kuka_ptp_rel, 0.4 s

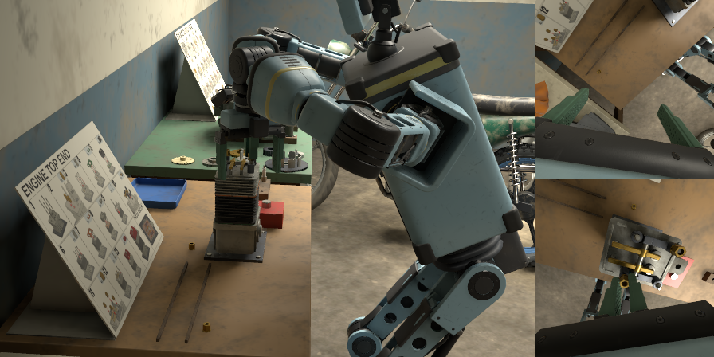R joints 131 11 -91 102 104 -88 -119, 409 20 256, 0 1 -100, 50 -87 -1, 13. L joints 143 70 -94 122 -71 103 -5, 389 332 316, 0 0 -100, -86 -51 0, 110. Torso joints 411. Base. Camera 292 1693 760, 4 -95 -32, -100 -6 3

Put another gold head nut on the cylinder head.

R: PTP_REL {A1 -0.53, A2 -0.37, A3 -0.67, A4 0.07, A5 -0.92, A6 0.24, A7 0.35}
R: GRIP(0.2)
L: PTP_REL {A1 -0.03, A2 -0.07, A3 -0.02, A4 -0.09, A5 -0.02, A6 -0.01, A7 -0.03}
